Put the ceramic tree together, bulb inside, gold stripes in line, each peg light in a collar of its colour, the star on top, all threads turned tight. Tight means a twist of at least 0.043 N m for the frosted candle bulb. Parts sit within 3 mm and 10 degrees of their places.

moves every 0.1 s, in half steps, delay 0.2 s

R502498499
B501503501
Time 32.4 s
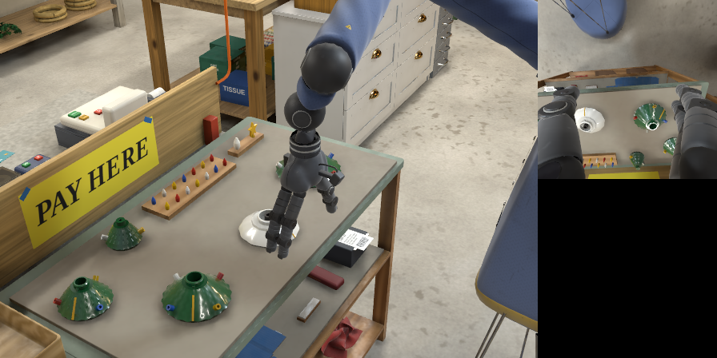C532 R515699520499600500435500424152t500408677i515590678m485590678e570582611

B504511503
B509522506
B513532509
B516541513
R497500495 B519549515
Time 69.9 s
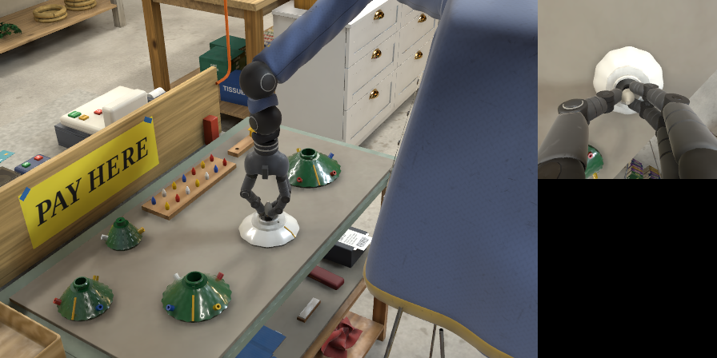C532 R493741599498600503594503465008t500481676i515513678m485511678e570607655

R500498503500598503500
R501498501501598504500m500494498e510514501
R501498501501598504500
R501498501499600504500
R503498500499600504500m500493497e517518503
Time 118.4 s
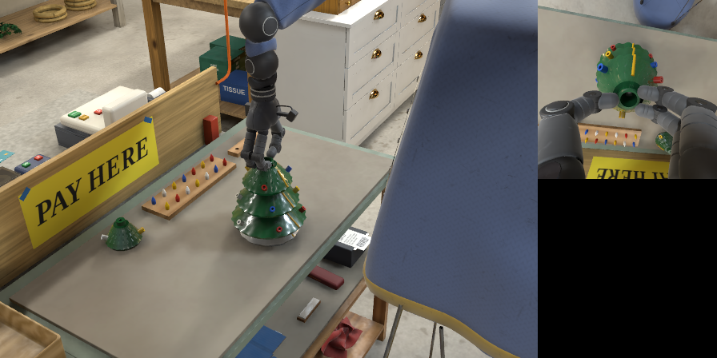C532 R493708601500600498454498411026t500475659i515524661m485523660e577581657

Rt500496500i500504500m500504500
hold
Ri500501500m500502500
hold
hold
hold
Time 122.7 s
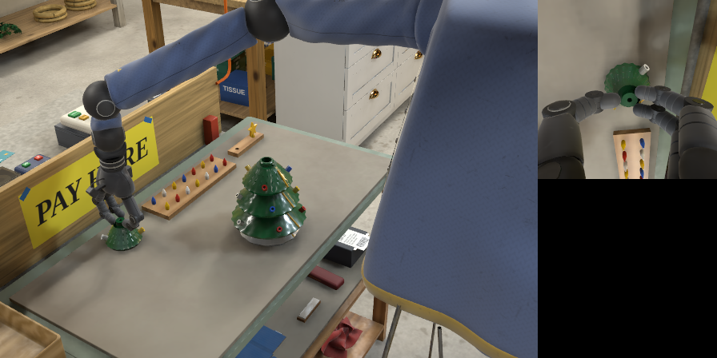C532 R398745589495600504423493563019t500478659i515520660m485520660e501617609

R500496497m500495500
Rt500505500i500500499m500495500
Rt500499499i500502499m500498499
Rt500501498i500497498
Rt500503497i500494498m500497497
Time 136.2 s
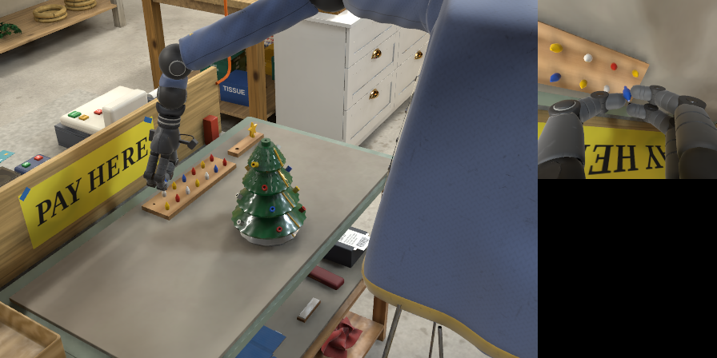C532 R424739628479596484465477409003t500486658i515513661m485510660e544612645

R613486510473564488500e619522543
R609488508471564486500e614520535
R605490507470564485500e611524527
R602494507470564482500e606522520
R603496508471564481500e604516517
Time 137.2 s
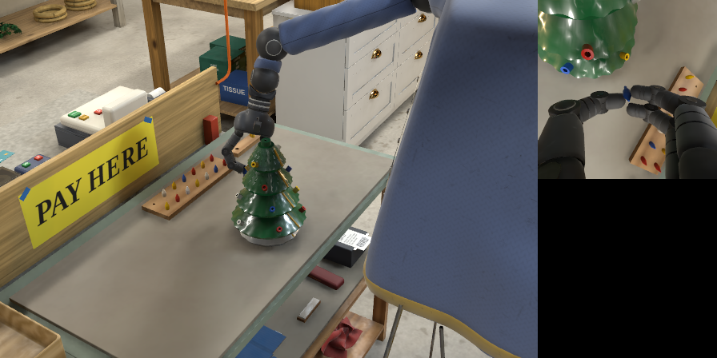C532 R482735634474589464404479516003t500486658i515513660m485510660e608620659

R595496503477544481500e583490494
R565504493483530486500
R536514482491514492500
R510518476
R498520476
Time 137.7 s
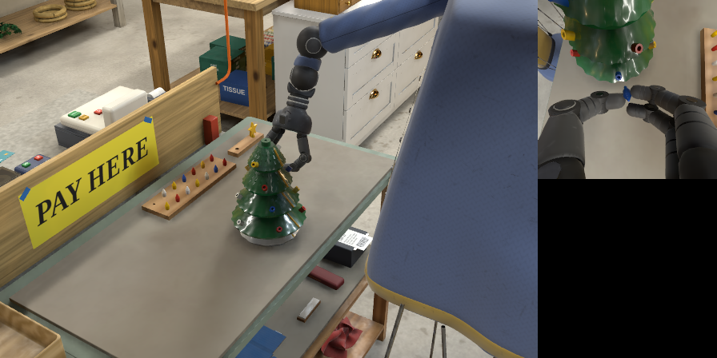C532 R503736633473586457414498551003t500486658i515513660m485510660e627619658

R497512483
hold
hold
hold
hold
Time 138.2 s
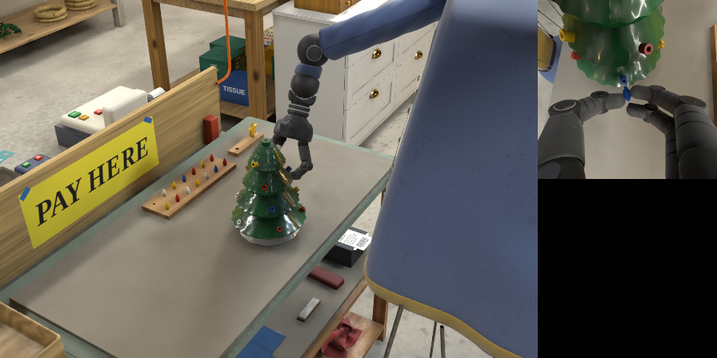C532 R503739631474586457414499551003t500486658i515513660m485510660e626620658

hold
hold
R500502492
R497506486499500501500
R497506483
R498504487
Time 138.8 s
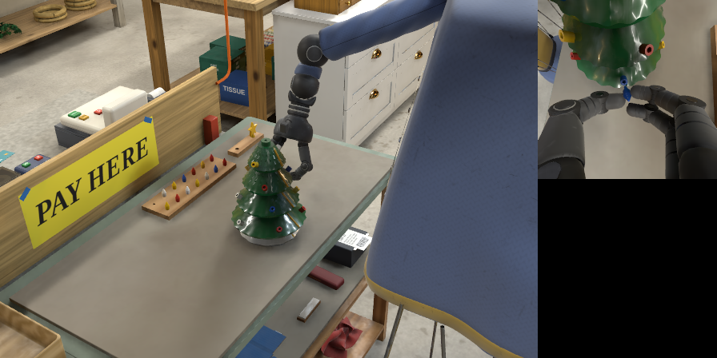C532 R503740629474586457414499550003t500486658i515513660m485510660e626621658

R500502492
hold
hold
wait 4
R501500496
R501504496
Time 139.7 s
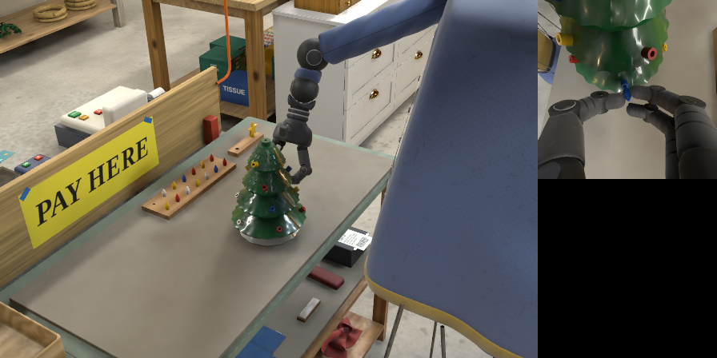C532 R502741628473586456414499551003t500486658i515513660m485510660e625622658

R501506496
R500506494
R498506493
R498504490
R498504490
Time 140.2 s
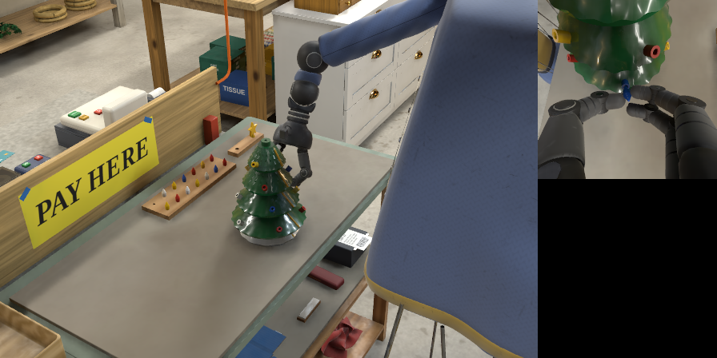C532 R502743627473586456414499550003t500486658i515513660m485510660e625623658

R498502490
R498500493
hold
hold
hold
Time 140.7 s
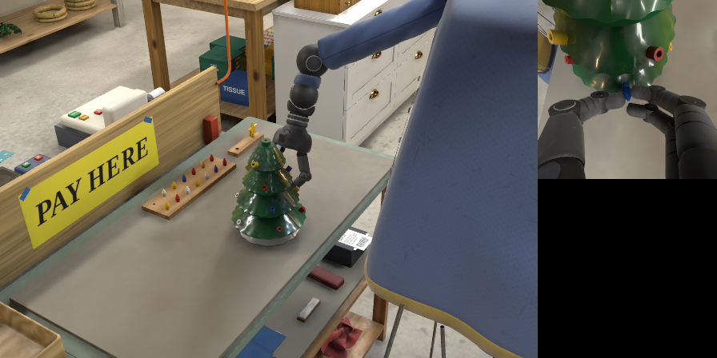C532 R502745626473586456414499551003t500486658i515513660m485510660e624624657

Rt500501500i500499500
Rt500499500i500501500m500501500
Rt500497500i500502500m500503500
Rt500496500i500504500m500504500
Rt500496500i500504500m500505500
Rm500506500
hold
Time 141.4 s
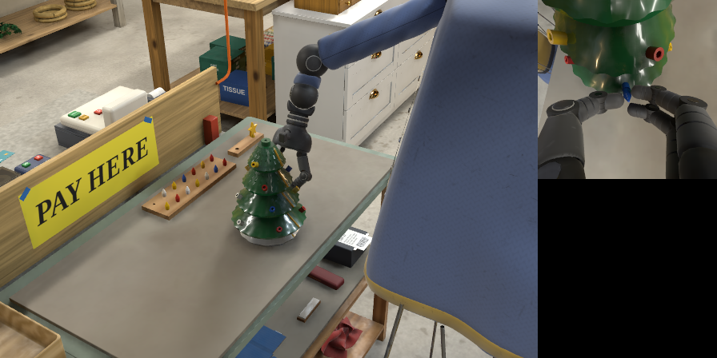C532 R502745626473586456414499551009t500482659i515516661m485513660e624623658

hold
Ri500500499
R501494501
R506480514
R508466530
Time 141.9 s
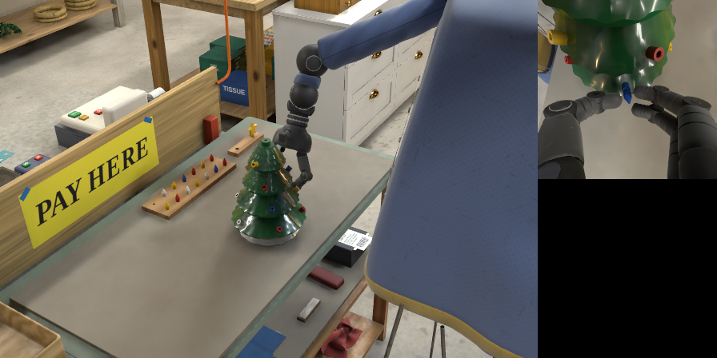C532 R502744626473586456414499551015t500480659i515518660m485518660e624623658

R489468545508498500500
R466482556517492500500e460486506
R435492567527486501500e425492508
R416498578534484499500e404494507
R409500582538482498500
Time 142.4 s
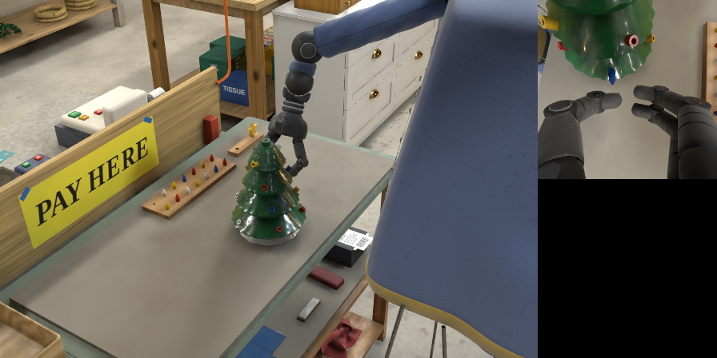C532 R495739640475590465411493545015t500480659i515518660m485518660e618620659

R409498585541480498500
R409498585542478496500
R409500585544478492500e375492488
R408502584542480491500e367488482
R405502584539480491500e371492475
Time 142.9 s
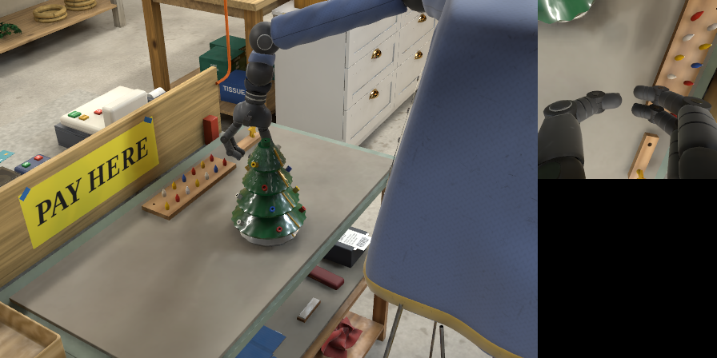C532 R471740664482598493404484524015t500480659i515518660m485518660e589618658

R412504579537482491500e376500469
R422504572531484491500e383502465
R444512552521490495500
R469522529513496498500
R492530511
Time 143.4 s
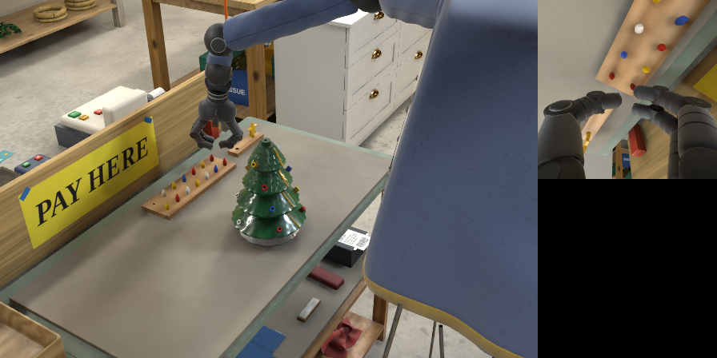C532 R450742684488598517401487505015t500480659i515518660m485518660e560617651

R497528500
R500516497
R501504496
hold
hold
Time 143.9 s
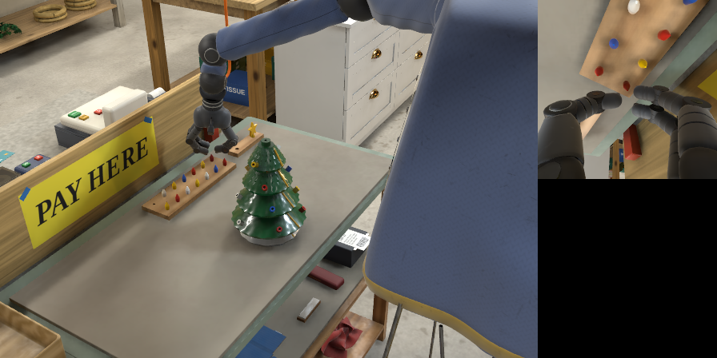C532 R448748686488597519401487504015t500480659i515518660m485518660e557620649

hold
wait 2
R499512499500498500500
R499526499
R499528499
R500518497
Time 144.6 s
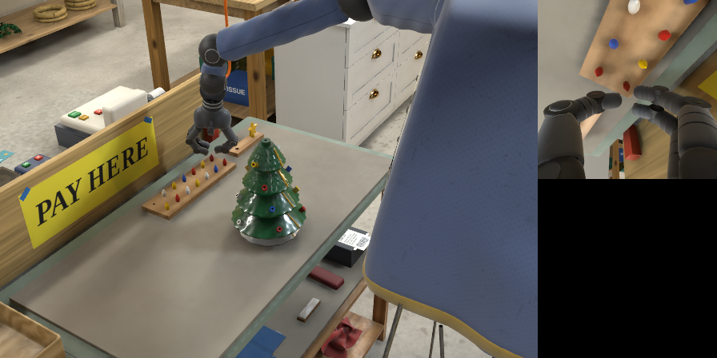C532 R448751686488597519401487503015t500480659i515518660m485518660e556622649

R503510497
R503504497t500505500i500496500m500496500
R500498497501500501500i500495500
R500498497t500505500m500496500
Rt500504500i500495500m500496500
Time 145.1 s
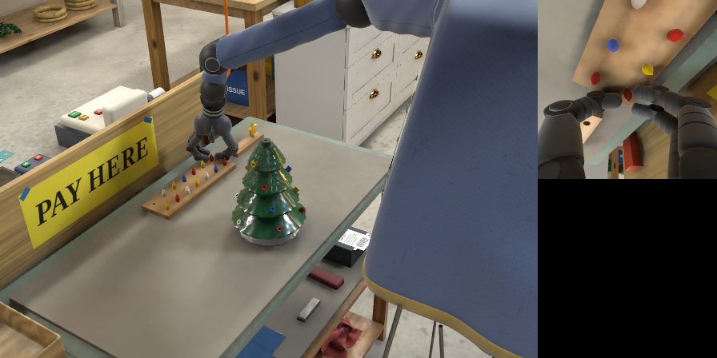C532 R448755686488597519401487503011t500483658i515516660m485516660e555624648

Ri500495500m500496500
Rt500498500i500501500m500496500
Ri500501500m500496501
Rt500500499i500499500m500501501
R503494497t500502500i500498500m500501500
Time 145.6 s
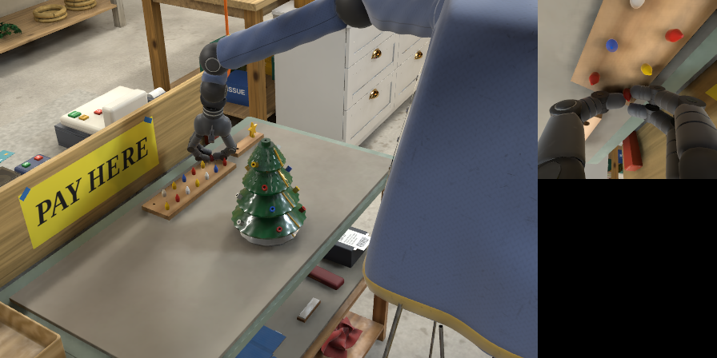C532 R448755686488597520401487503004t500485658i515514660m485510660e556624648

R501474499
R501450496e500476506
R500436486501494499500e502466507
R500436469503486497500i500498499e499466507
R500442439507470493500
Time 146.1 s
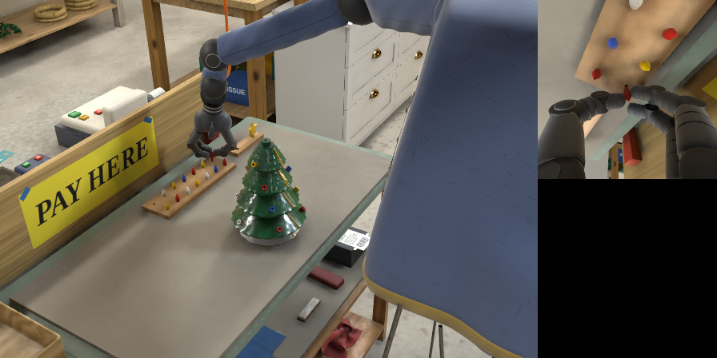C532 R448747686487597520401487501004t500486659i515514660m485511660e558619650

R501448409510454487500
R500452388512442484500
R501454381514436483500
R504454378512432481500e473456493
R507456378514432480500e466454489
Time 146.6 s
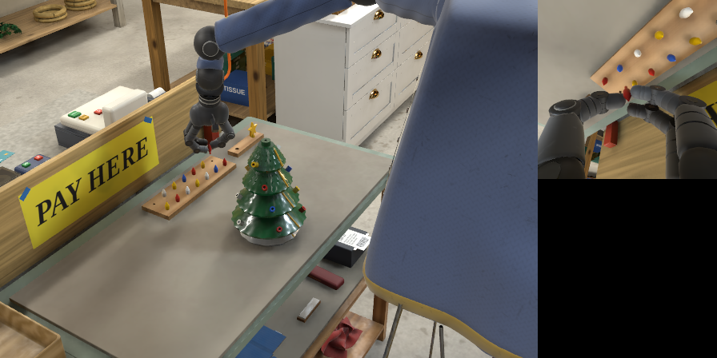C532 R448735666488596524407497464004t500486659i515514660m485511660e559608652

R508458380515432479500e460460486
R509460381514432477500e453462482
R512466384512434476500
R512464387512434476500
R518472384514434474500e433464466
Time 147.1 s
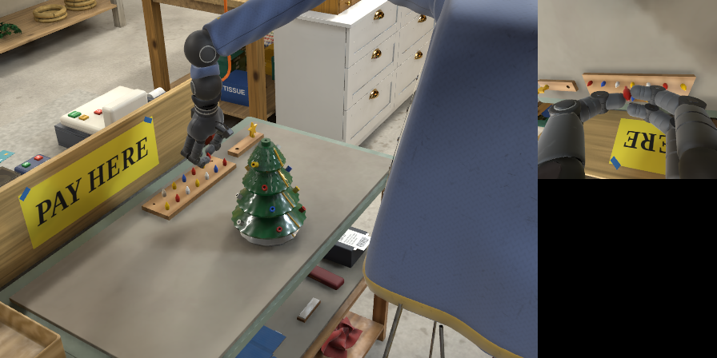C532 R450724634488595530447520418004t500486659i515514660m485511660e549596648

R521474384514434474500e421440455
R526478384514434471500e417438448
R532482384514434471500e423456447
R541492383514436471500e424478446
R548498387512436470500e427492446
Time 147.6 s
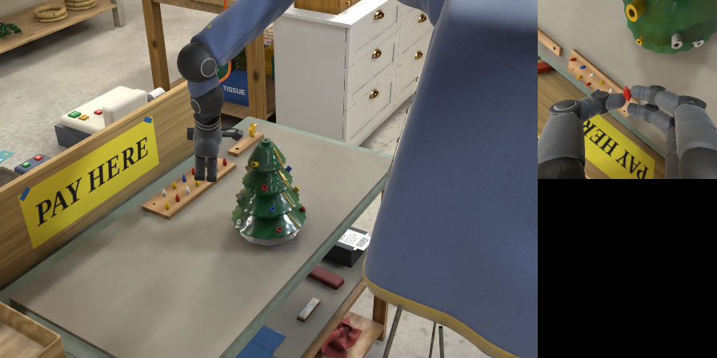C532 R457717601489592537516538409004t500486659i515514660m485511660e530583636

R556506393512436470500e427496440
R568514398514436469500
R576520410514438469500
R584524422512438467500e435514437
R594534438511438466500e432496426
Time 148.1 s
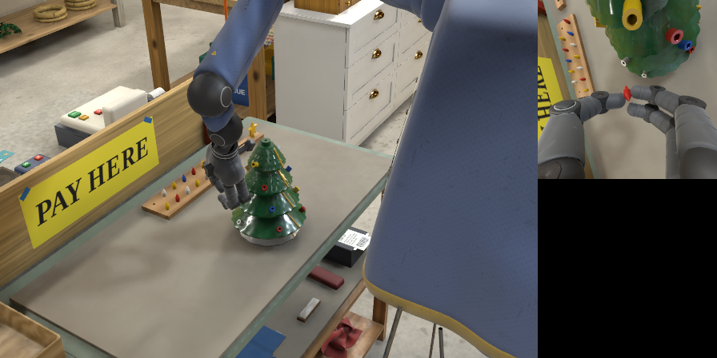C532 R471719577490590542568537437004t500486659i515514660m485511660e510581620

R600538455512440467500e435500426
R600544474512448470500e439500427
R593548493508458474500e460516450
R565542510505474483500e487530487
R537536519e509536517
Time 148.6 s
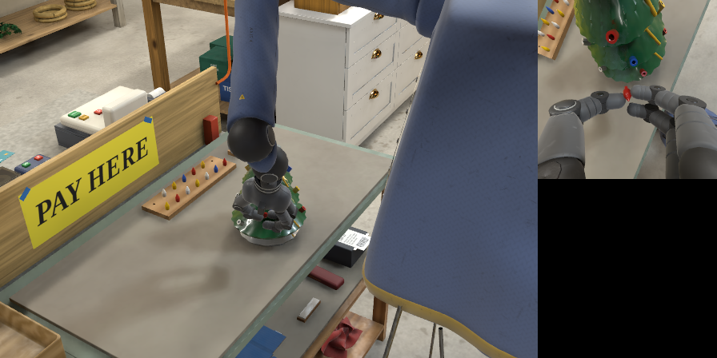C532 R496730565491588548598517487004t500486659i515514660m485511660e493583600

R510528524500498497500e519522529
R500522520
R496510510
hold
hold
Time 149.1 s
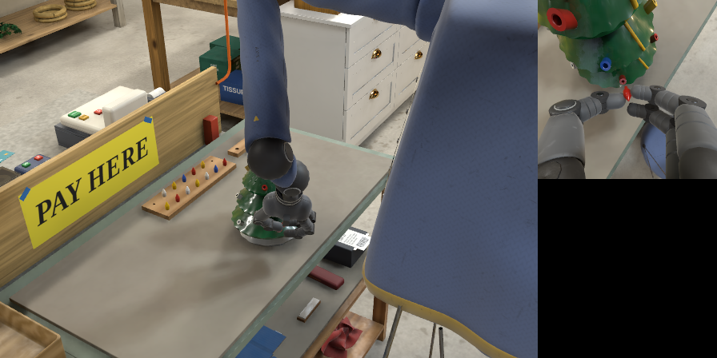C532 R503739571492587548599512495004t500486659i515514660m485511660e495589604

hold
hold
R501498499
hold
hold
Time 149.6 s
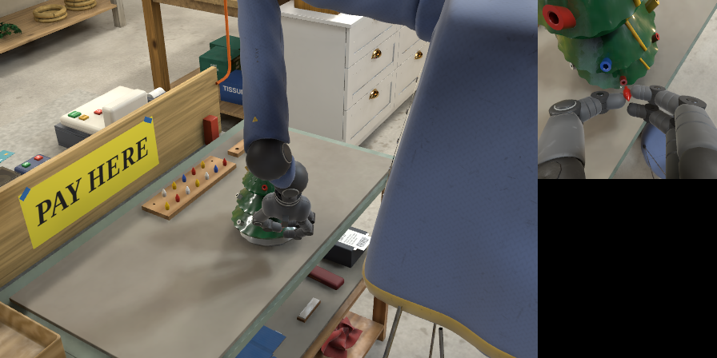C532 R503739570492587548599512495004t500486659i515514660m485511660e495589604

hold
R499502501501500501500
R496506504504500501500
R496508507
R496508504
R497504503501500501500
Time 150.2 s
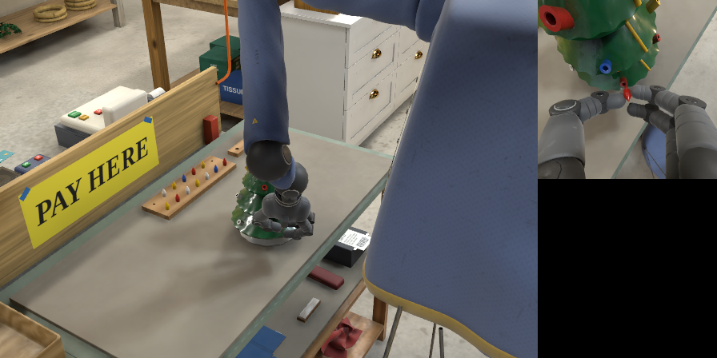C532 R502741572492587549599512495004t500486659i515514660m485511660e494590603

R500500500
hold
hold
hold
hold
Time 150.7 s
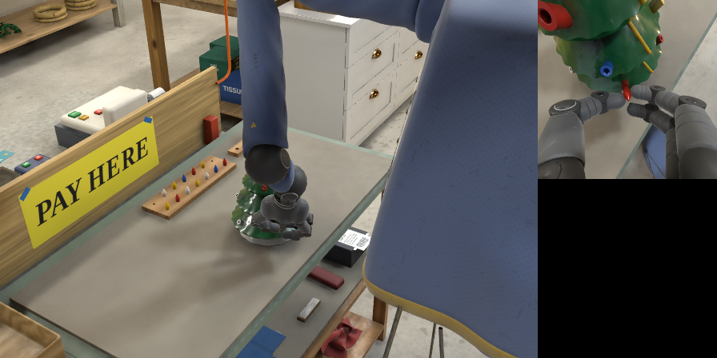C532 R501742573491586550599513495004t500486659i515514660m485511660e494591603

hold
R500500497
R500504497
R499506499
R499506499
R499506501
R499504504
R500504506
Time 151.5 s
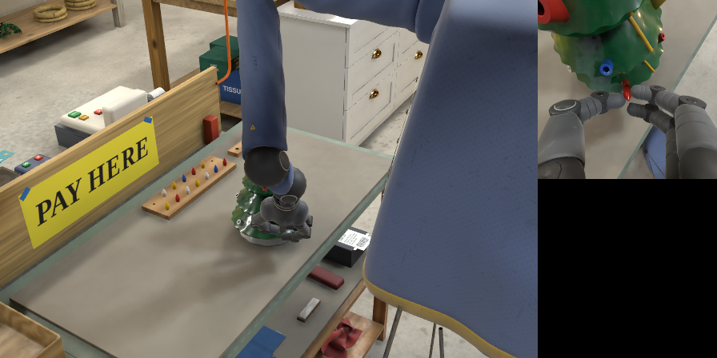C532 R501743573491586550599513495004t500486659i515514660m485511660e494593603

R501504504
hold
R499498499
hold
hold
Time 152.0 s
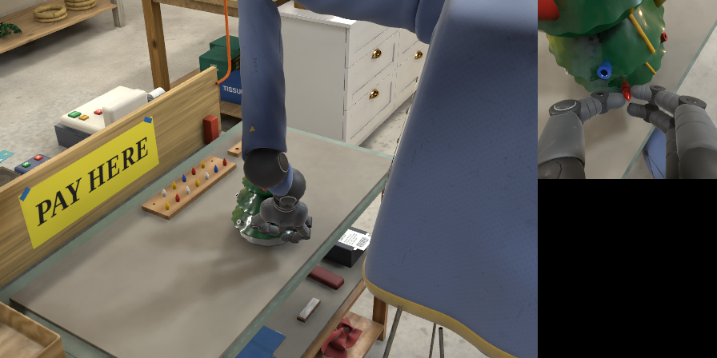C532 R501745574491586550599513495004t500486659i515514660m485511660e495593605

hold
hold
Rt500500501i500499500
Rt500498500i500502500m500502500
Rt500497500i500503500m500503500
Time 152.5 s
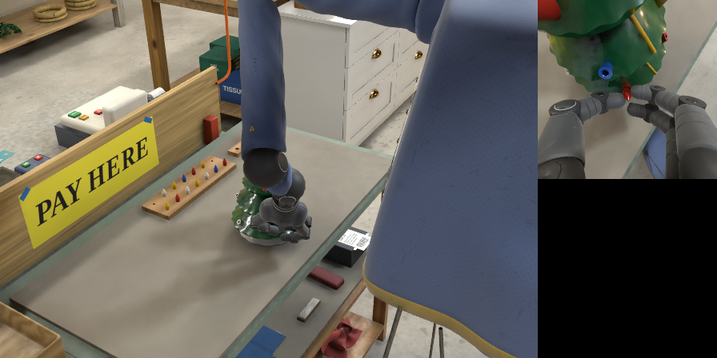C532 R500745574491586550599513495004t500486659i515514660m485511660e495593605

Rt500496499i500505500m500505500
Ri500503500m500506500
Rt500498500
Rt500499500
R504490490
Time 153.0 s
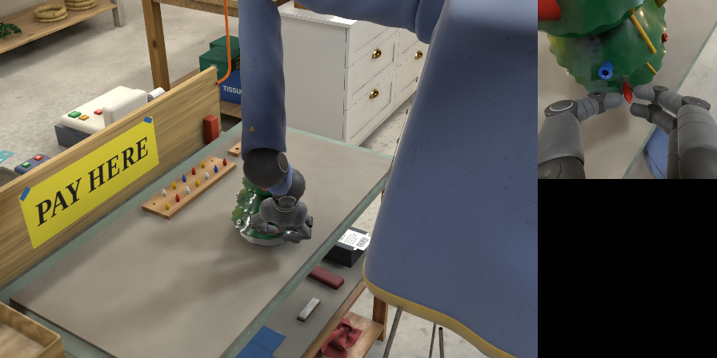C532 R500745574491586550599513495013t500481659i515518660m485517660e495593605

R510474476
R499462463499502501500
R477460458494508506500
R447464463489520511500e511462511
R419468474483530517500e530460535
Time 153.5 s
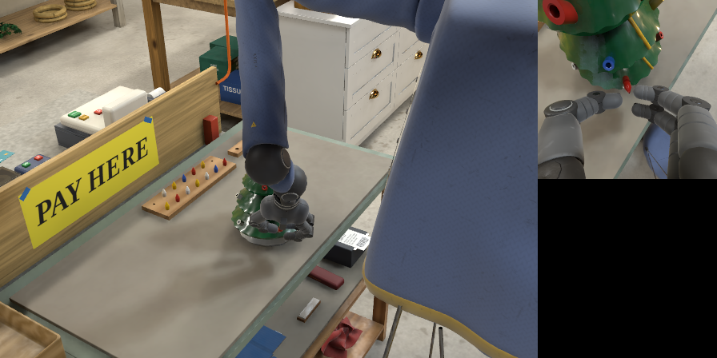C532 R498738567491587548598516491014t500481659i515518660m485518660e493589602

R397470492481536520500e548462557
R387476510476538522500e562472571
R386480532476538522500e575482584
R392488548475538520500e582500588
R399494564473540519500e585508585
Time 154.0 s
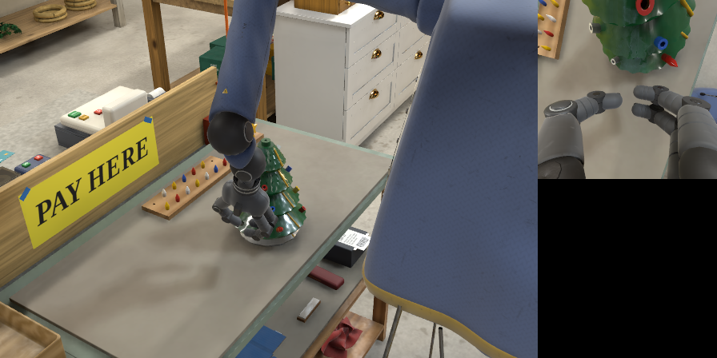C532 R473732568489593536587526459014t500481659i515518660m485518660e504580614

R406500576475542517500e585516579
R414504583473542516500e580532572
R419508589472542515500e577538567
R424512596472544515500e570542557
R428516597472544512500e564550548
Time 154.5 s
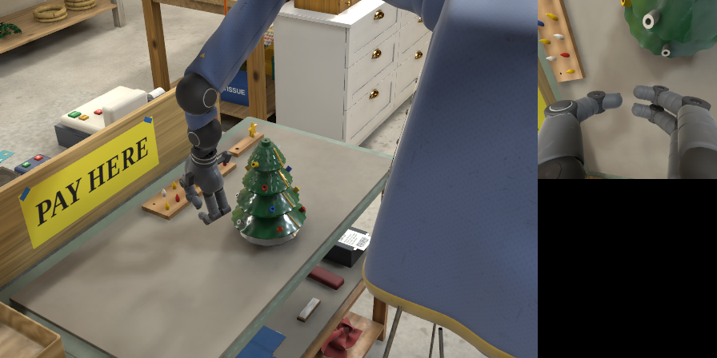C532 R448732588486597517560522423014t500481659i515518660m485518660e524584632

R429516599473546510500e549552536
R428514600472546509500e536552523
R431518600472544506500e521556515
R437520600475544503500e509564506
R438514601477540503500e496554496
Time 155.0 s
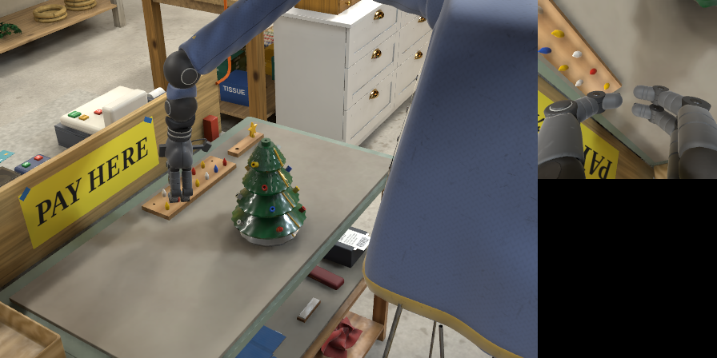C532 R427738616483598496518499402014t500481659i515518660m485518660e534597640

R448522591482532502500e481550485
R460526573487522502500e474546481
R477528544496512501500e478540482
R492532520e483538486
R499528504
